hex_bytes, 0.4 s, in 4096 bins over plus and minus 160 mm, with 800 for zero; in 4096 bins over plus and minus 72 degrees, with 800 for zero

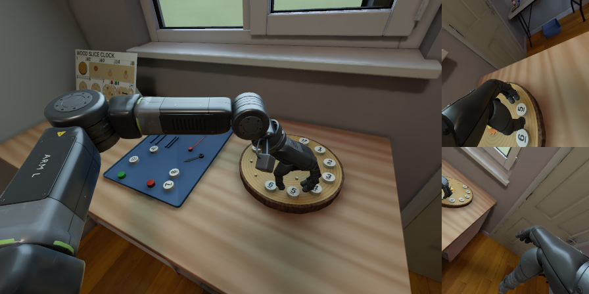R 431 104 -88, 0 100 1, 47 -1 88, 96, tips 15 -12 123, 21 106 124, 4 106 125, -13 107 122, -28 104 102. L 138 400 307, 0 100 0, -100 0 4, 38, tips 15 -20 124, 24 -73 125, 6 -73 125, -10 -40 66, -21 -39 59. Base. Head 29 30. Camera 466, -6 65 76, 100 10 0

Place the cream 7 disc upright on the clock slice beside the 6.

7FF7FB7FF8008008000008008008008008008008008008008008008008008008007F48727827FB8017AA9B8800800800800800800800800800800800800800800800800800800800800
